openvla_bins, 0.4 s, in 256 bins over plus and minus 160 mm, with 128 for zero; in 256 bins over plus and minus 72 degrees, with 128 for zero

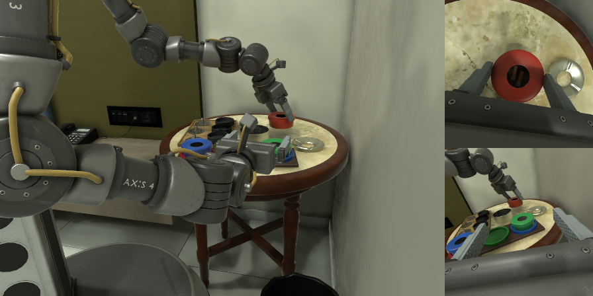R 82 -20 726, 38 -36 85, 92 12 -37, 110. L 191 -111 1071, 48 70 53, 43 33 -84, 85. Base. Camera 532, -4 -92 -38

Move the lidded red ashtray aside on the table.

128 128 128 128 128 128 255 129 148 136 128 128 128 175 128 128 128
